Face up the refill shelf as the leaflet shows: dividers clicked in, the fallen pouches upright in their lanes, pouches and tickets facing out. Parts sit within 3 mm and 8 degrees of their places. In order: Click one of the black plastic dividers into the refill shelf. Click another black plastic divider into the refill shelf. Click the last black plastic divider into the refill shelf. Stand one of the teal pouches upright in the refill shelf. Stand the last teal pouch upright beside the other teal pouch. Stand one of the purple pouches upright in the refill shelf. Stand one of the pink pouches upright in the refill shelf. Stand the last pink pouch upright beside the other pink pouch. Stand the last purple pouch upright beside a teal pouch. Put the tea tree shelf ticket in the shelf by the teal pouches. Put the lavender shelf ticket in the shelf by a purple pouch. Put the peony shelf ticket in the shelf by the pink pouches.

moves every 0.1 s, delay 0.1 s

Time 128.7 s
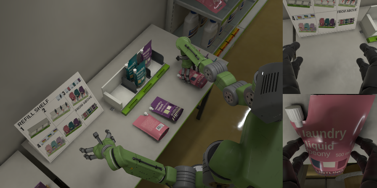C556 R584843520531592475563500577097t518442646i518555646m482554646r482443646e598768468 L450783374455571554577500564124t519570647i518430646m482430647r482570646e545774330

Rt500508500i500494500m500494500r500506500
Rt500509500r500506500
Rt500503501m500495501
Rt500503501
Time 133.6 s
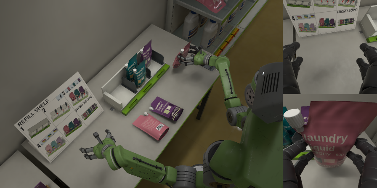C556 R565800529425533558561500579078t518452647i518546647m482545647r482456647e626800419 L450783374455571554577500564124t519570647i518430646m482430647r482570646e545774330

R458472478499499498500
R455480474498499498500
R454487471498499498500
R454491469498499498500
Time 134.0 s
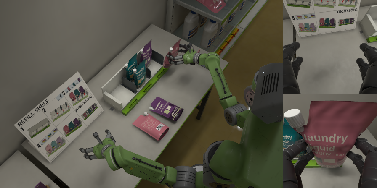C556 R549791521426536557561500579078t518452647i518546647m482545647r482456647e623797419 L450783374455571554577500564124t519570647i518430646m482430647r482570646e545774330

R455494467498499498500
R456495466498500498500
R459496462498500498500
R463497458498499498500e491499495
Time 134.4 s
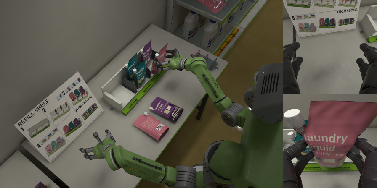C556 R527789506428542555561500579078t518452647i518546647m482545647r482456647e619795418 L450783374455571554577500564124t519570647i518430646m482430647r482570646e545774330

R468499454498499497500e493500494
R471500452499499497500e493499493
R472501451498499498500e494498492
R473503451498499498500e491498493
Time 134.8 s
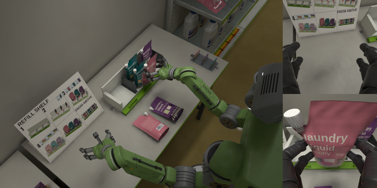C556 R515790489429546554560499580078t518452647i518546647m482545647r482456647e616794415 L450783374455571554577500564124t519570647i518430646m482430647r482570646e545775330

R475507452498499498500e491500493
R477513453498499498500
R481523457498499498500
R484530466498499498500
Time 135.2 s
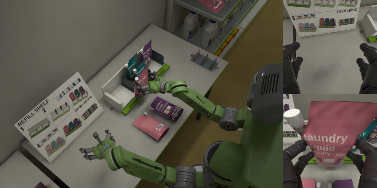C556 R502795467431550552560500580078t518452647i518546647m482545647r482456647e613794411 L450783374455571554577500564124t519570647i518430646m482430647r482570646e545775330

R480527486
R472517506
R467508519
R466504525500500500500
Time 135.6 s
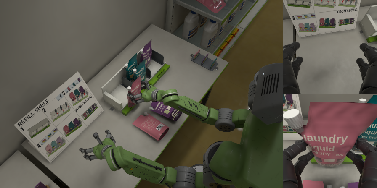C556 R491805463431552551559500580078t518452647i518546647m482545647r482456647e607796411 L450783374455571554577500564124t519570647i518430646m482430647r482570646e545775330

R466501527
R467501528
R468501527r500502499
R469500527
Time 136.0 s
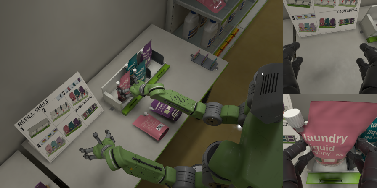C556 R476808474432552551560500580078t518452647i518546647m482545647r482456647e593791417 L449783374455571554577500564124t519570647i518430646m482430647r482570646e545775330

R474499522
R482499516
R492498509
hold
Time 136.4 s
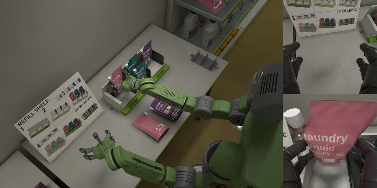C556 R466809482432552551560500580078t518452647i518546647m482545647r482456646e581785423 L449783374455571554577500564124t519570647i518430646m482430647r482570646e545775330

R502496500r500501500
R502496500
hold
hold
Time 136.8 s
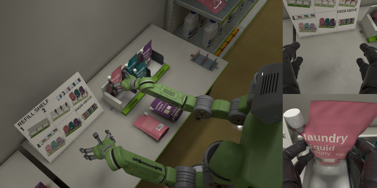C556 R465808483432552551559500580078t518452647i518546647m482545647r482456646e580785424 L450783374455571554577500564124t519570647i518430646m482430647r482570646e545775330

R504503499
R506508498
R506510499
R504508499
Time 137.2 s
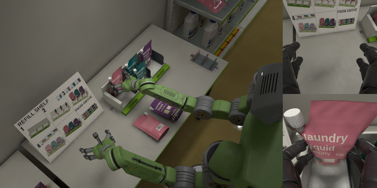C556 R466811483432552551559500580078t518452647i518546647m482545647r482456646e581786423 L449783374455571554577500564124t519570647i518430646m482430647r482570646e545775330

R503507500
R502507499
hold
hold
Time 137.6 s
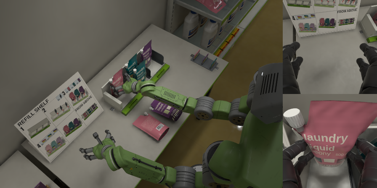C556 R467815483431552551559500580078t518452647i518546647m482545647r482456646e582787423 L449783374455571554577500564124t519570647i518430646m482430647r482570646e545775330

hold
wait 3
R501494500
R502490500
R502487500
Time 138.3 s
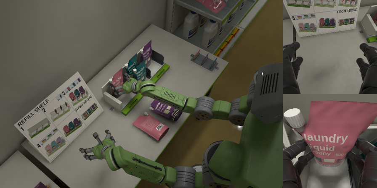C556 R467814483432552551559500580078t518452647i518546647m482545647r482456646e582787423 L449783374455571554577500564124t519570647i518430646m482430647r482570646e545775330

R502488500
R501493500
R500497500
R500503500
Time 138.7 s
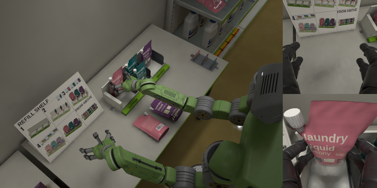C556 R467811483432552551559500580078t518452647i518546647m482545647r482456646e582786423 L450783374455571554577500564124t519570647i518430646m482430647r482570646e545775330

R501506500
R502508499
R502506499
R502503499
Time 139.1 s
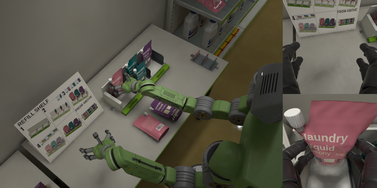C556 R466815483432552551560500580078t518452647i518546647m482545647r482456646e581787423 L449783374455571554577500564124t519570647i518430646m482430647r482570646e545775330

hold
hold
R502500500
R501501500499500500500m500498499
R502500500t500499500i500501500m500502500r500497501
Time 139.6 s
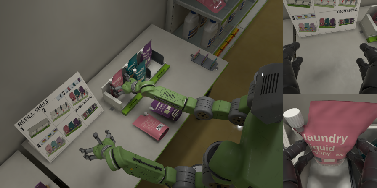C556 R466815483431552551559500580078t518452647i518546647m482545647r482456646e582787423 L450783374455571554577500564124t519570647i518430646m482430647r482570646e545775330

R503499499t500492500i500509500m500510500r500489501
Rt500488500i500514500m500515500r500484500
Rt500489499i500512499m500514499r500486499
Rm500508499r500492499
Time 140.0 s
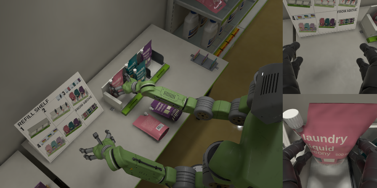C556 R467815483431552551559500580094t518444647i518554647m482553647r482447648e582787423 L450783374455571554577500564124t519570647i518430646m482430647r482570646e545775330

Rt500498500m500503500
Ri500501500
hold
hold
